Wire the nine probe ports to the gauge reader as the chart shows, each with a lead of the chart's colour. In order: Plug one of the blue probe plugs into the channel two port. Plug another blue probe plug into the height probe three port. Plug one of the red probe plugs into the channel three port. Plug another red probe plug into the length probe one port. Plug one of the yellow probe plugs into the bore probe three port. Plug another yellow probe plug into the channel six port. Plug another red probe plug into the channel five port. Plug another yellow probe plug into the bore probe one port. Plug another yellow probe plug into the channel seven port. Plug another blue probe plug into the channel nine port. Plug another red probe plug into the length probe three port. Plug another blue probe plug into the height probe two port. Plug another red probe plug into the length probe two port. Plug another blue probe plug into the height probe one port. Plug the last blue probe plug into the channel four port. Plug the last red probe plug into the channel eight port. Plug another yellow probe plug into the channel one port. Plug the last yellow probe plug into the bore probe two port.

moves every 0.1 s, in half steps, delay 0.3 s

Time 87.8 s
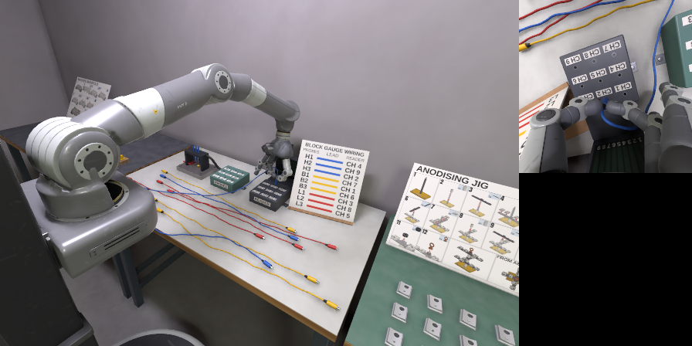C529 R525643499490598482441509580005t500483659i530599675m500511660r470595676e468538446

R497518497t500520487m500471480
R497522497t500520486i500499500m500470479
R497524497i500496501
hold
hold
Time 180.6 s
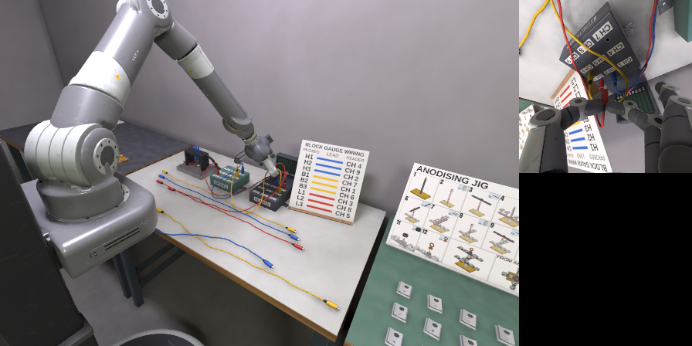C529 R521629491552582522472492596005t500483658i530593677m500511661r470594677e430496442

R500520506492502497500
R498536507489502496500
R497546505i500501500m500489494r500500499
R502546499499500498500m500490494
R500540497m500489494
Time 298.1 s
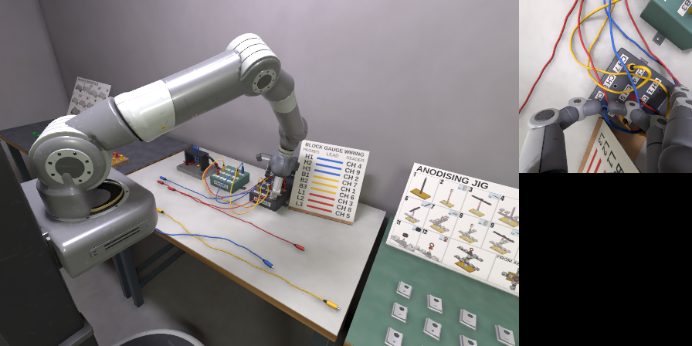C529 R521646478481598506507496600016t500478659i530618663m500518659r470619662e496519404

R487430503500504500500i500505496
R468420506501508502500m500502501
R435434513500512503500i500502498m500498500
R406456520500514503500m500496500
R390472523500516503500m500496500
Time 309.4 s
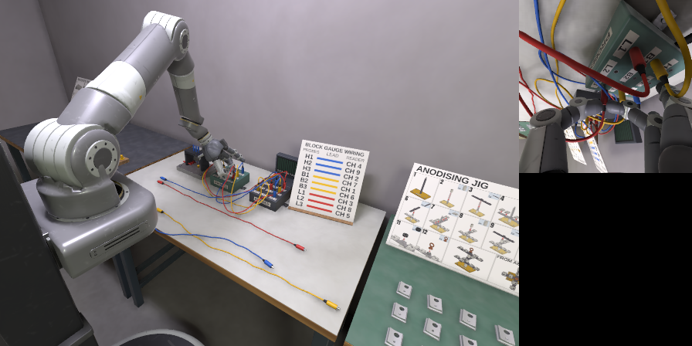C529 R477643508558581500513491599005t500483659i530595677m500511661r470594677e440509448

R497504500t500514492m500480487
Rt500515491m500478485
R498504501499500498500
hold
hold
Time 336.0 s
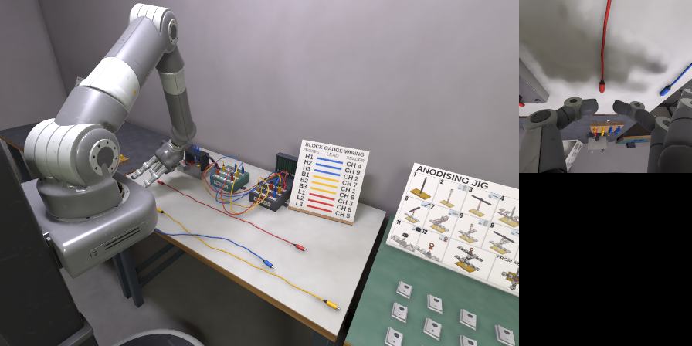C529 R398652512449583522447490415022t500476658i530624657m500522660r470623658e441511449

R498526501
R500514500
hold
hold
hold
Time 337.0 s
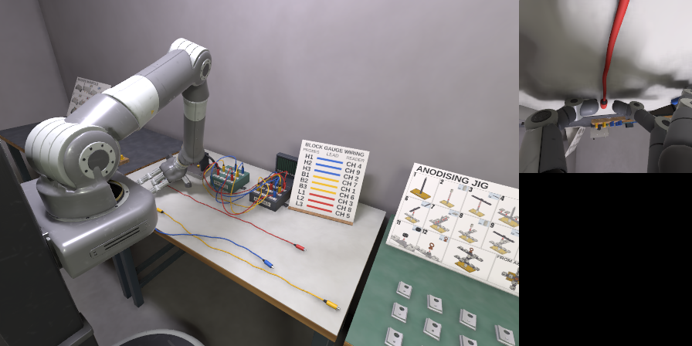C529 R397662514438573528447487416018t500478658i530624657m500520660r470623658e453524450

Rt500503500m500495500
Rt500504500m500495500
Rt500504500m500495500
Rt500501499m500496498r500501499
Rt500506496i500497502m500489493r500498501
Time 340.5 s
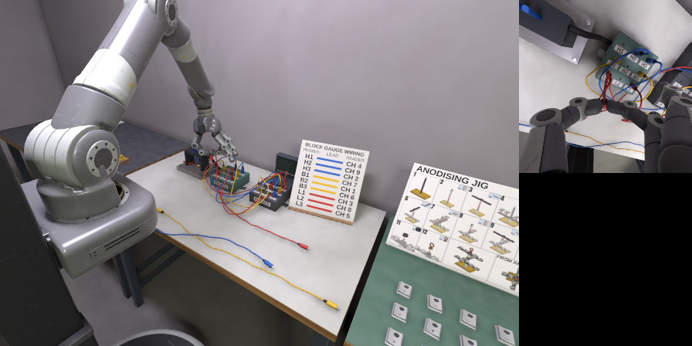C529 R457624513510599506599490494005t500483659i530595676m500511661r470595676e438491435

R527502498533468508500e573492453
R523504499531472508500e584506454
R520506499526478509500e593518452
R517506498525480510500e602530447
R513506500523480512500
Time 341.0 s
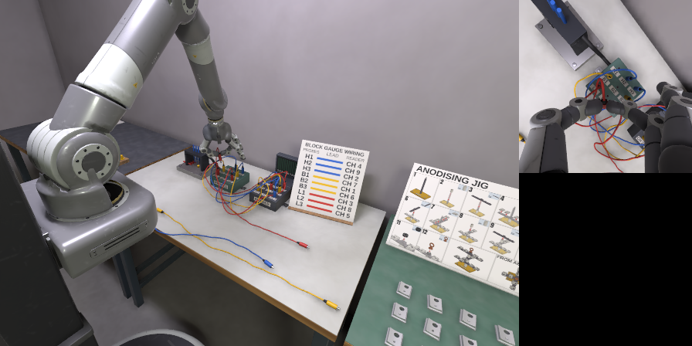C529 R464624514500593536597490524005t500483659i530595676m500511661r470595676e451486424

R513508500523480512500
R511510501523482512500
R506514500516488510500
R503516500509496508500
R498512501
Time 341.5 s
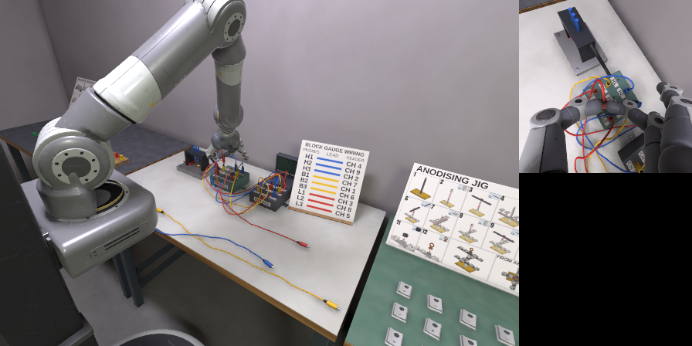C529 R468626514483581556590490542005t500483659i530595676m500511661r470595676e483499406

R500506500
hold
hold
hold
R501518502498500501500
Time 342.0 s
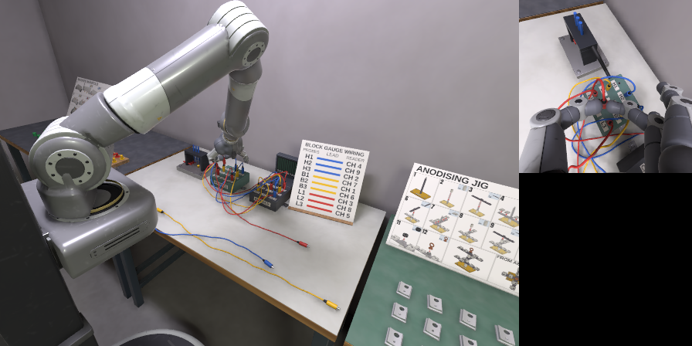C529 R468628514479578559590491544005t500483659i530595676m500511661r470595676e489505403

R501538502497498503500
R500548500
R500546500m500479487
R499538498
R500532500
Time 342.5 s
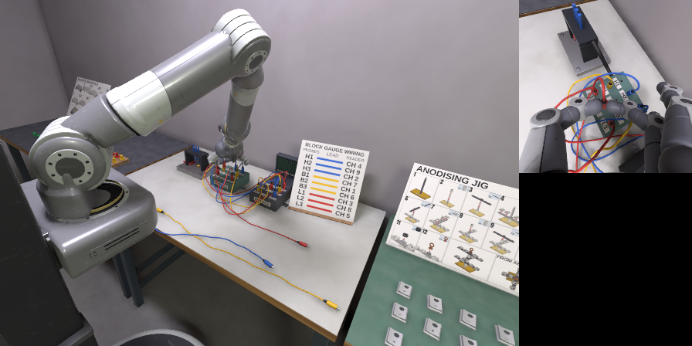C529 R469635514478579557589493544005t500483659i530595676m500511661r470595676e492510405

R501520502
R500512500499502498500t500515491m500478486
R500508500
R500508500500500500500
hold
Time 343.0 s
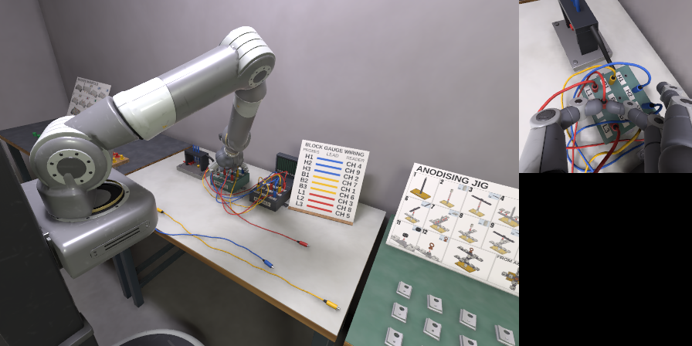C529 R469643514478579557590493544005t500483659i530595676m500511661r470595676e493515408

R502504499
R500506500
R502508499
hold
hold
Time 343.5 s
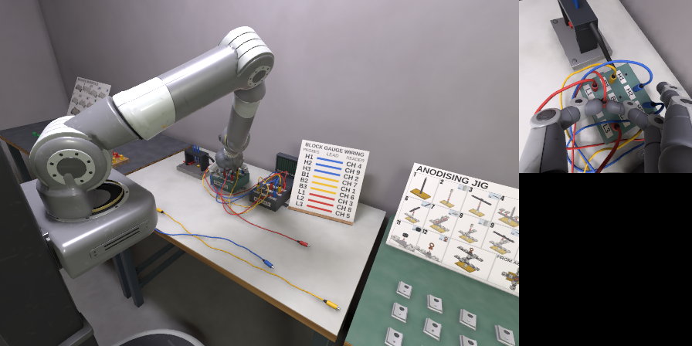C529 R468643514479579558590492544005t500483659i530595676m500511661r470595676e493516408

hold
R502504499494500500500
R502502499493500498500
R500502500492500497500
R502502499489502496500
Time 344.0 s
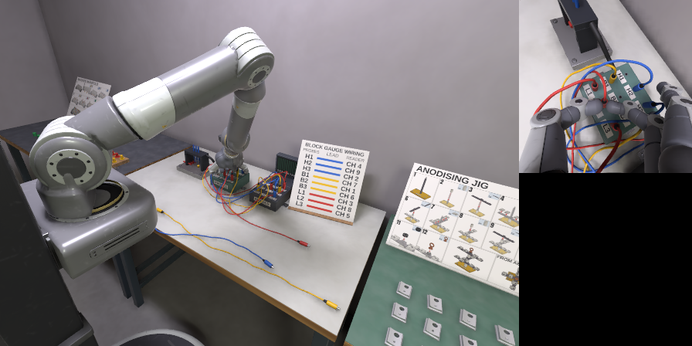C529 R469644514479580556589493544005t500483659i530595676m500511661r470595676e492515409

R502502499489502496500
R502502499488500495500
R502502499486500493500
R503502500486502493500
R503502500484502493500
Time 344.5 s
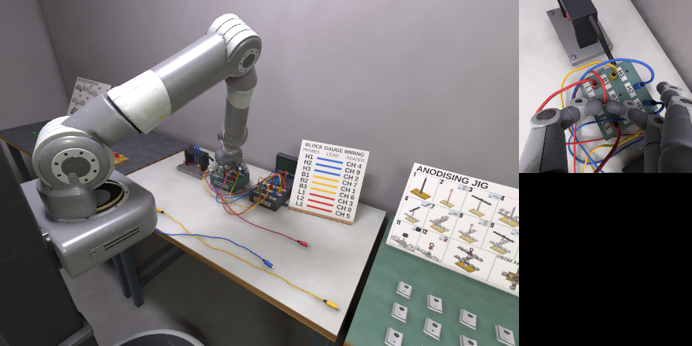C529 R469644513482585549589493544005t500483659i530595676m500511661r470595676e484509416

R504502499482502492500
R503500500481502490500
R503500500477502488500
R501500502474502488500e419490553
R501502502474502488500
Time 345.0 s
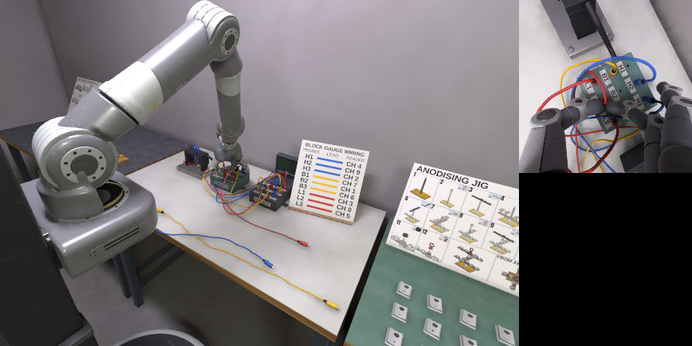C529 R469643513489593536590494544005t500484659i530595676m500511661r470595676e470503426

R500502503477502488500
R500502503477502488500
R498502501474502488500
R498502501474500488500
R498502501475500487500
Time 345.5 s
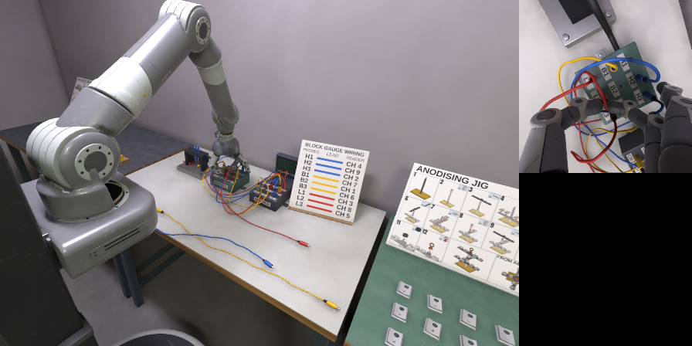C529 R470643513498599517590495544005t500484659i530595676m500511661r470595676e455502436

R498502501475502487500
R500502503474502488500
R500502503475500490500
R500506500486500493500
hold
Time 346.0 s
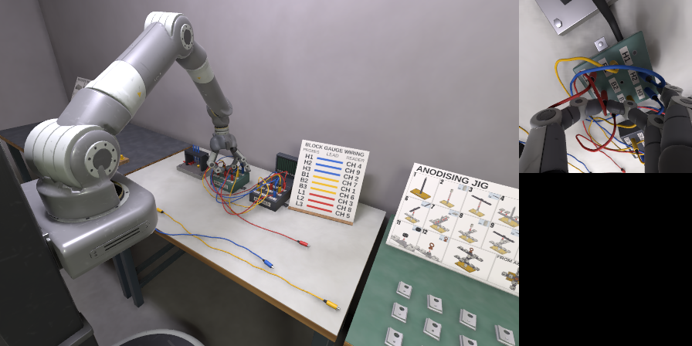C529 R470643513509599491590496544005t500484659i530595676m500511661r470595676e441510448

R500508497
hold
R500506500
hold
Rt500517489m500474482
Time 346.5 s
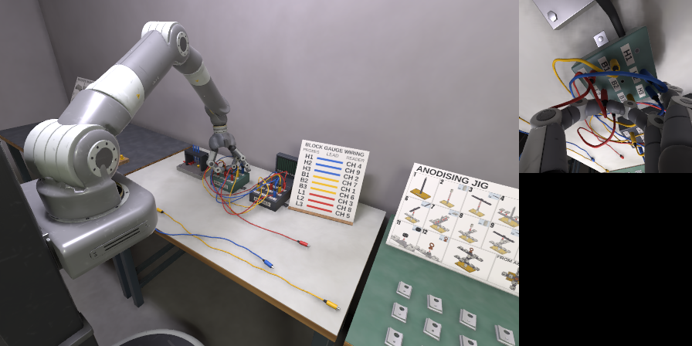C529 R470643513512598485590496544005t500484659i530595676m500512661r470595676e438513450

R500506500t500520487m500470478
R498508501m500469477
R497512500
R497518497
R499522498
R499526498
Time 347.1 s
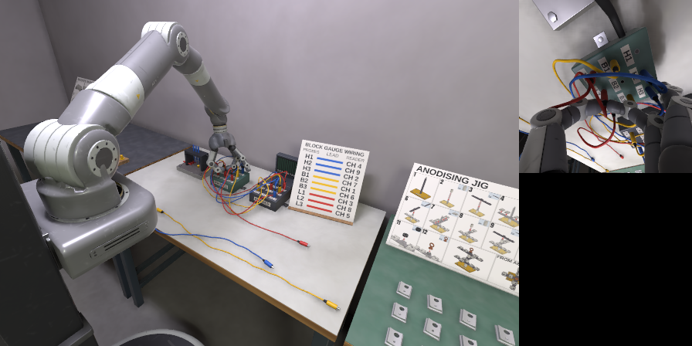C529 R470643513512598485590495544005t500484659i530595676m500512661r470595676e438513451

R499524498
hold
hold
R499510498
R499506498
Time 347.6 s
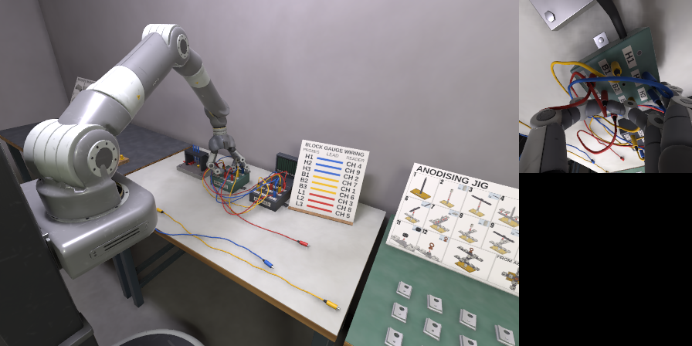C529 R469645513512598485590495544005t500484659i530595676m500512661r470595676e438514451

R499500498
R499496498
hold
hold
Rt500520486
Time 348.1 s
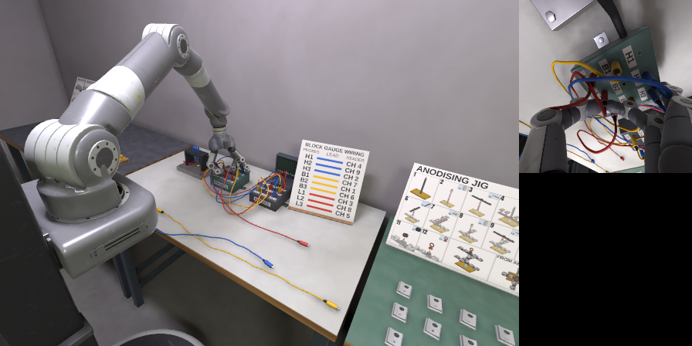C529 R469645513512598485590496544005t500484659i530595676m500512661r470595676e438514451

R500500500t500514490i500507496m500477483r500507496
Rt500502496i500517491m500495493r500520488
Rt500493500i500522487m500508498r500521488
Rt500492500i500519487m500511499r500516489
R500494500t500492500i500514489m500511501r500513490
R500474500t500496500m500505501
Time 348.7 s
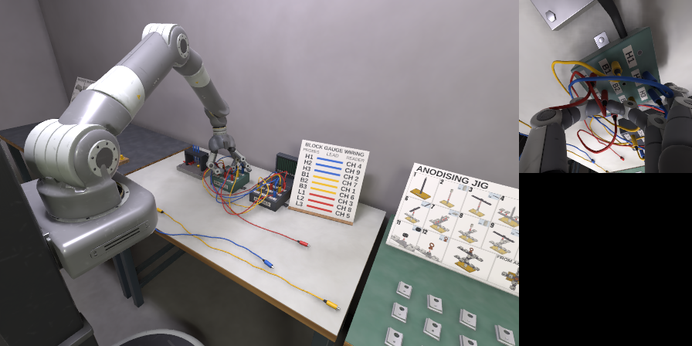C529 R469645513512598485590496544006t500483658i530611668m500512659r470612667e438514451

R496450498t500499499
R481428493501496502500
R461420486505490503500
R431434475510486505500
R401456464512484508500
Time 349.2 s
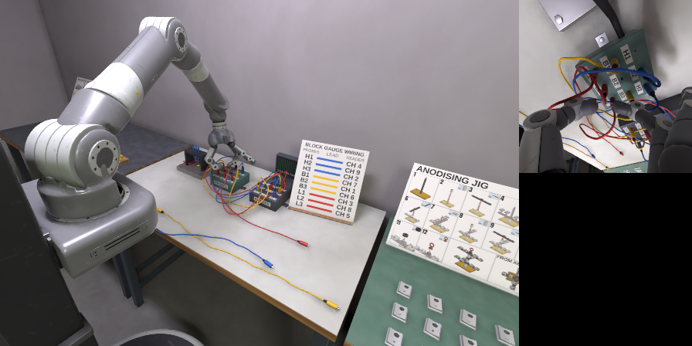C529 R467635513512598486589496545023t500476658i530624657m500522660r470625657e437507447

R385474461512482508500
R382482461511482509500
R385490458509484508500
R386494458511484509500
R384498460509484511500
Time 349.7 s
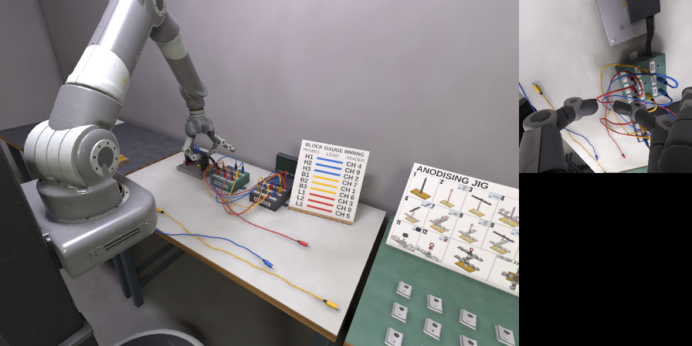C529 R441624504507600499581495558022t500476657i530624657m500522660r470625657e428487433

R384502460509484511500
R384506460509484511500
R385510458509484511500
R387516460509484511500
R387522460509484511500
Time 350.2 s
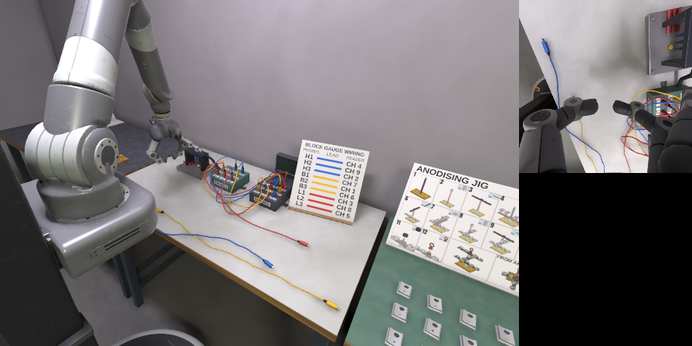C529 R412623494499600508573495568022t500476657i530624657m500522660r470625657e420479426

R392530460509484513500
R402540463509482513500
R428552472508484512500
R456560480505488509500
R484556490
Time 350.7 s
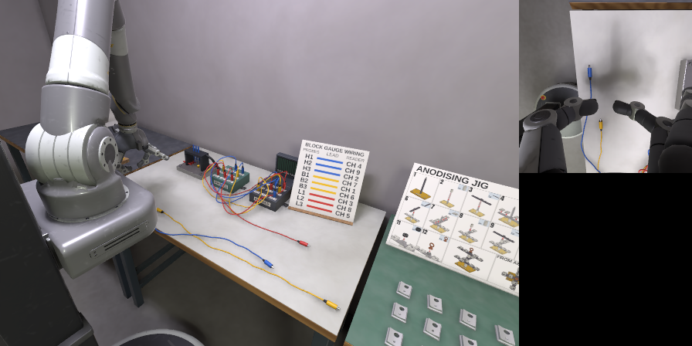C529 R381629484488598516562495579022t500476657i530624657m500522660r470625657e412478424

R500544497
R504524499501500502500
hold
hold
hold
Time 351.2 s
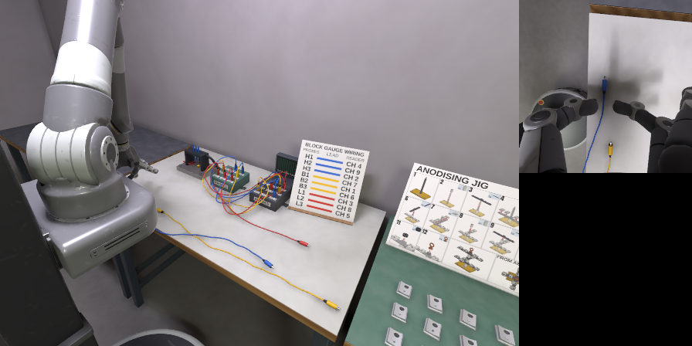C529 R372643480482597518556495583022t500476657i530624657m500522660r470625657e408486434

hold
hold
R500500500
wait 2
R500514503507500508500
R498526504516500515500
R500530503520498520500
R498530501522498523500
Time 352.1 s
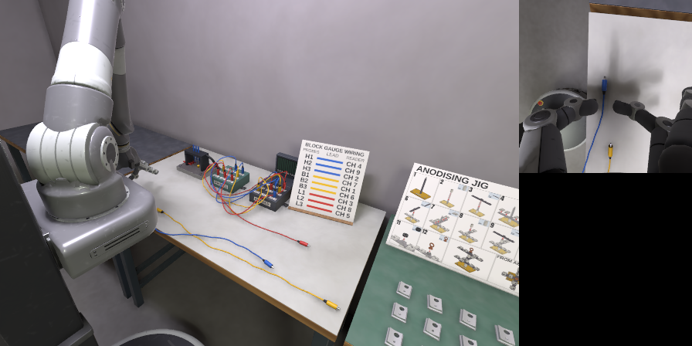C529 R372644480481596519556495583022t500476657i530624657m500522660r470625657e410488435

R497530503524498525500e569554544
R497530503522498526500e570564542
R497530500522498526500
R498530501524496525500
R500530500521496521500
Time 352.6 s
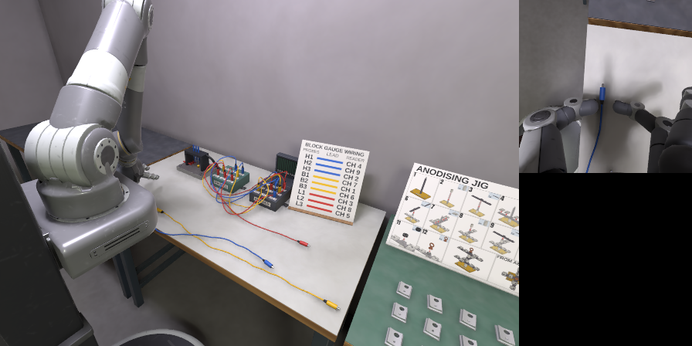C529 R371652482463585536556489582022t500476657i530624657m500522660r470625657e426500445

R499530498516498518500
R499528498510500512500
R500524500
R500514500
R502506499
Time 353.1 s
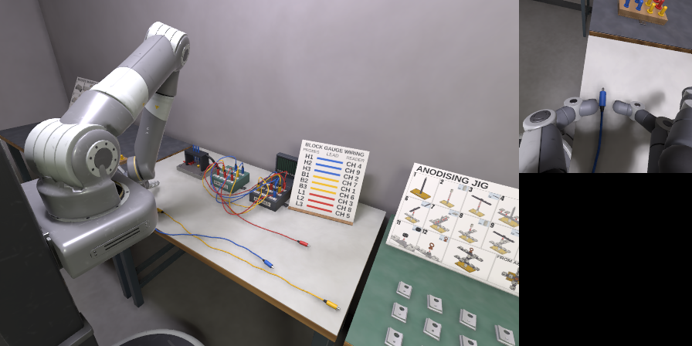C529 R371659482448571548556486582022t500476657i530624657m500522660r470625657e440517452

R502502499t500500501
hold
Rt500504501m500496500
Rt500504501m500495500
Rm500495500
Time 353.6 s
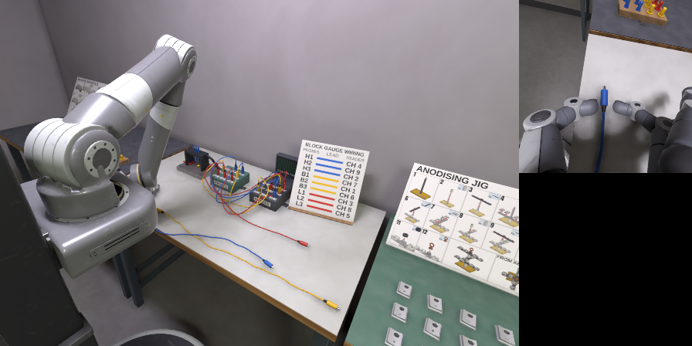C529 R370662482446568550556485581022t500477657i530624657m500522660r470625657e442523454

Rt500503500m500495500
Rt500503500m500495500
Rt500503500m500495500
Rt500504500m500495500
Rt500504500m500495500
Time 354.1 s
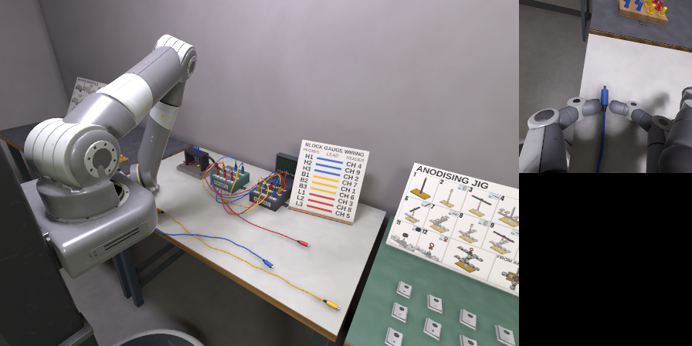C529 R370662482446568550556485581011t500481658i530624657m500516660r470625657e442523454

Rt500499500m500499500
Rt500503497i500497502m500492495r500498501
Rt500508494i500493506m500484489r500495505
Rt500512492i500492506m500480486r500493506
Rt500512493i500492506r500492506
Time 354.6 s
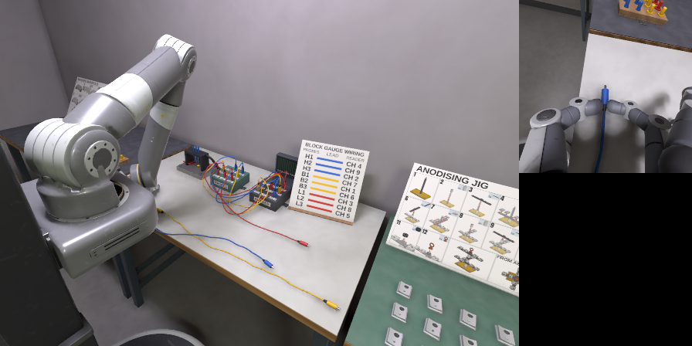C529 R371662482446568550556485581006t500483658i530624657m500512661r470624657e442523454

Rt500513493i500492506m500479487r500492506
R502498499i500492505r500492506
R505482496i500492505r500492506
R513462494497498500500t500513492i500492505m500479486r500492505
R528440499497494497500t500512493i500492505m500481488r500492505e516426460
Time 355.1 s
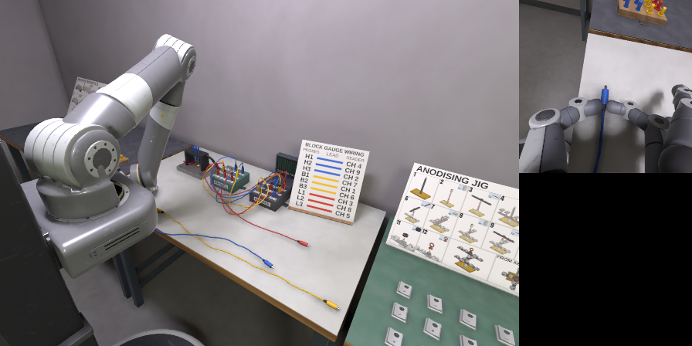C529 R371662482447568550556485581005t500483658i530613666m500511660r470617663e442523454

R543426508496490495500t500510494i500492505m500484490r500492505e524410442
R556432516495488494500t500509494i500491504m500486491r500492505e540422436
R561444522495486494500t500510494i500493503m500484490r500492504e552442437
R558454524495486494500t500512493m500482489r500495502e558462442
R547468521496490493500t500513492m500480487r500496501e553480454
